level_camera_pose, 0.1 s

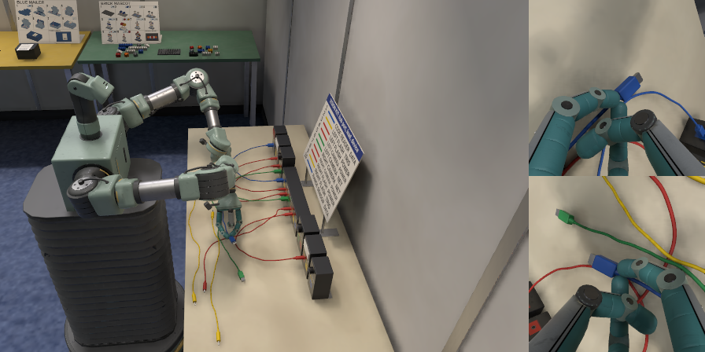R -73 1083 1079, 13 79 -60, -17 62 77, 15, tips 0 28 103, 14 1 146, 0 4 141. L -142 1082 1549, 0 74 68, 0 -68 74, 12, tips 0 -29 103, 7 -1 143, -7 -1 143. Base. Camera 1127, 2 60 80, 100 -4 0
R482771520513579440483562577015t500500500i500500500m500500500 L465771637500574568500432574012t500500500i500500500m500500500 B500500500

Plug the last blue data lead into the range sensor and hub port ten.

R482769520513579440483562577017i483498492m518497487 L465768637500573568500432573009i489502494m510502494
